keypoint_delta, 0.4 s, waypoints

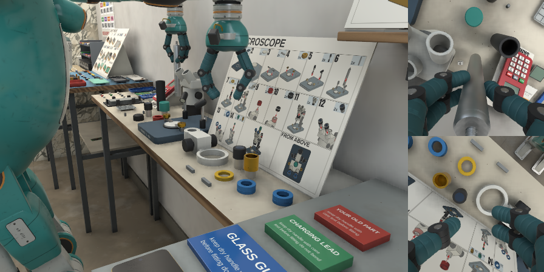R 47 131 705, 0 100 -1, -93 0 35, 34, tips 0 -26 145, 12 25 147, -12 25 147. L -103 106 1248, 0 100 1, -81 -1 59, 14, tips 0 16 145, 12 -14 146, -12 -17 146. Base. Camera 305, 0 31 95, 100 0 0

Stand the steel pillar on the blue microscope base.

R500500500504500498495500501t500500500i500500500m500501500 L457459410513501492487500506t500479490i500516493m500517493
